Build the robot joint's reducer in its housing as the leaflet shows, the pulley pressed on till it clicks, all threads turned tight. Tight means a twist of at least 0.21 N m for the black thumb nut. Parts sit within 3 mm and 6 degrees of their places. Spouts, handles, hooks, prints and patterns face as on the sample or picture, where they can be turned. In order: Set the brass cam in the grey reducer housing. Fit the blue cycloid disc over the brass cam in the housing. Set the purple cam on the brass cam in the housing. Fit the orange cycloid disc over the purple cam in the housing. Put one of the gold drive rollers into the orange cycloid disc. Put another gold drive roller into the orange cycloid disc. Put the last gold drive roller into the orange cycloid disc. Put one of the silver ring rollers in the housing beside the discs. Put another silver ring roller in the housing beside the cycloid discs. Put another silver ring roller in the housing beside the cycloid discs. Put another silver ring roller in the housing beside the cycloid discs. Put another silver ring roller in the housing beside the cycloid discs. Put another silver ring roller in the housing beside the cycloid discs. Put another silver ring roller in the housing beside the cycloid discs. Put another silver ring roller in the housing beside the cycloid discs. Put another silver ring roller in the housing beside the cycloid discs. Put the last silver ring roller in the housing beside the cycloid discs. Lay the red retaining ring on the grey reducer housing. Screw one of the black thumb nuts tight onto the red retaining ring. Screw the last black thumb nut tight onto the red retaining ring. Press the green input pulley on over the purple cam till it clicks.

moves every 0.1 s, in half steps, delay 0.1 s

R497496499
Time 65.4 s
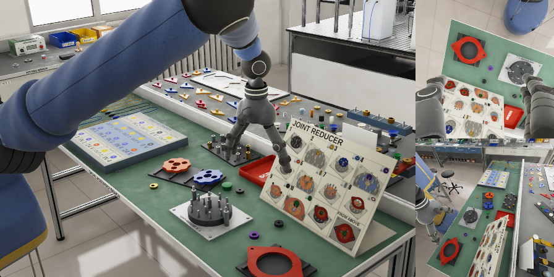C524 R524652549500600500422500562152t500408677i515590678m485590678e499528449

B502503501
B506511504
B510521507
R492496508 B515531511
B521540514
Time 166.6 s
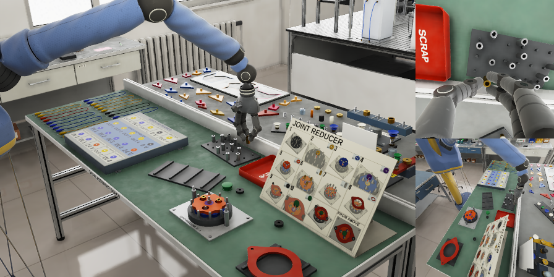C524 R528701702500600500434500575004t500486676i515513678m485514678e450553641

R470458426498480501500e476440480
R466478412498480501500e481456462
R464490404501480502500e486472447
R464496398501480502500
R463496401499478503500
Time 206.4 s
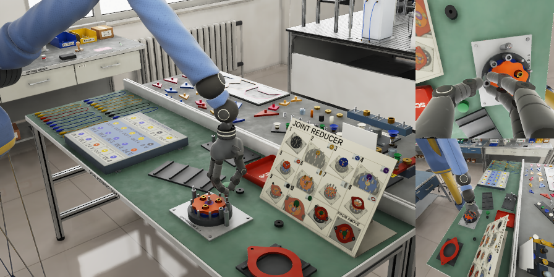C524 R504703599497600498410497456005t500485676i515514677m485513677e433526610

R497504497
R497508499
R497510499
R497512499
R497514499
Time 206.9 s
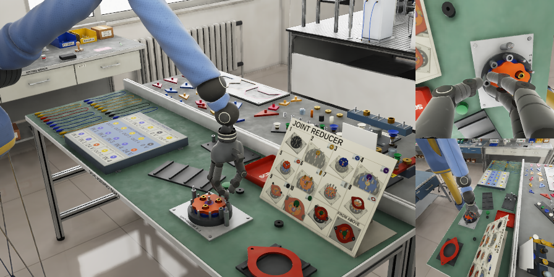C524 R504706599496600498410496456005t500485676i515513677m485513677e435529609

R497514499
R497508499
hold
hold
hold
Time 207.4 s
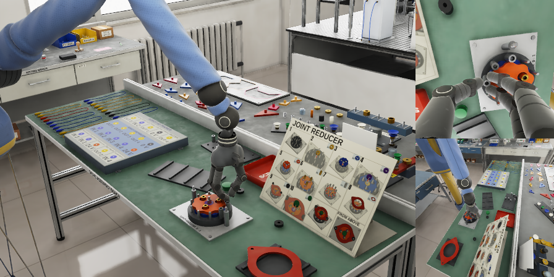C524 R504709599496600498410496456005t500485676i515513677m485513677e436531609

hold
Rt500501500i500501500m500501500
Rt500498500i500502500m500502500
Rt500497500i500503500m500503500
Rt500497500
Rt500498500i500502500m500503500
R497496499t500498501i500502501
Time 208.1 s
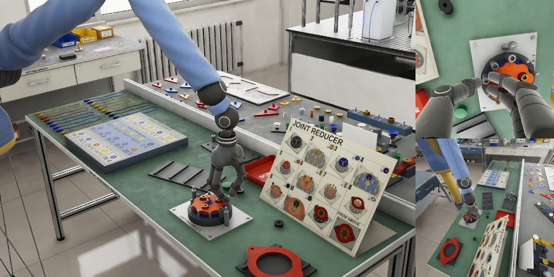C524 R504709599496600498410496456012t500482676i515517677m485517677e436531609

Rt500498501m500502501
hold
Ri500501500
hold
R497486499
R497468499
R498450505500502500500
R496438515500504500500
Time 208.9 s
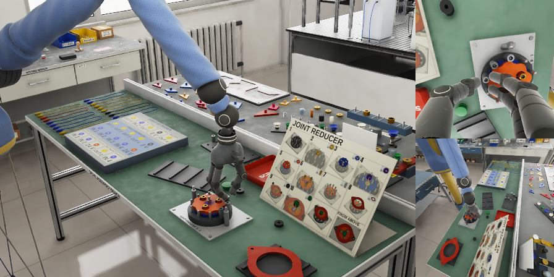C524 R504704599496600498410496456015t500481677i515518678m485518678e433526609

R494446540500506500500
R495464572502510499500
R494484595502512499500
R492494602500512500500
R491498604500512500500e515512528
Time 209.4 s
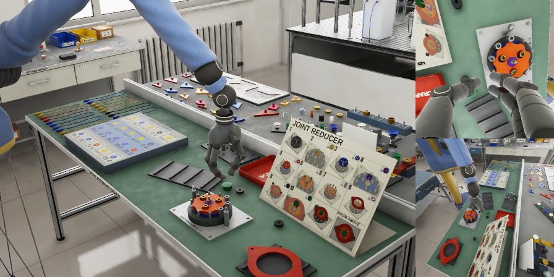C524 R503695617497600499407497464015t500481677i515518678m485518678e430520614

R491498604502512499500e515514528
R491496604501512497500
R491496603501512497500
R491496604502512499500
R491498604502514499500
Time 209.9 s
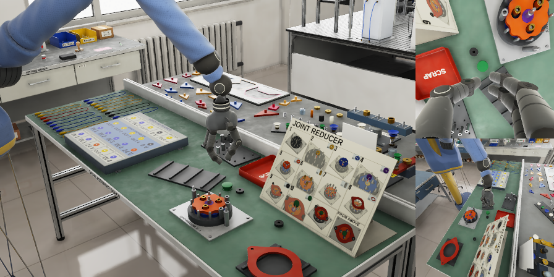C524 R501695646498600499403498475015t500481677i515518678m485518678e432522621

R491498603502512499500
R491498604502512499500e521524539
R491496604501512497500
R491496604501512497500
R491496604502512499500
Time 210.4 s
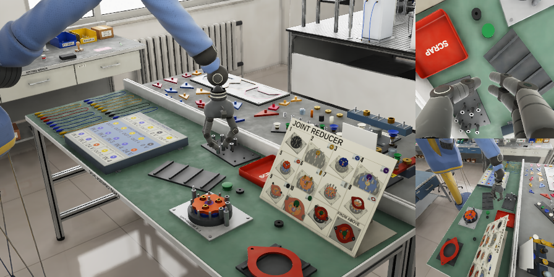C524 R499695675499600499401499487015t500481677i515518678m485518678e436526631

R492496602502512499500
R492502600502512499500e519532557
R490514592501512497500
R493528573501510497500
R495542548
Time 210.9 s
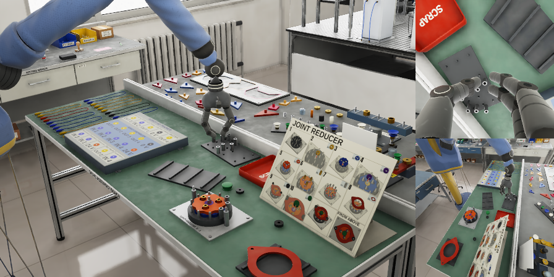C524 R498698701500600499400500498015t500481677i515518678m485518678e440533645

R496548526
R496544511
R496526502
R497508497
hold
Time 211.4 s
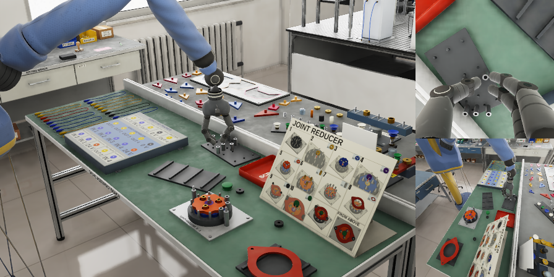C524 R498709707500600500400500499015t500481677i515518678m485518678e444540649

R497496499500500500500
hold
hold
hold
hold
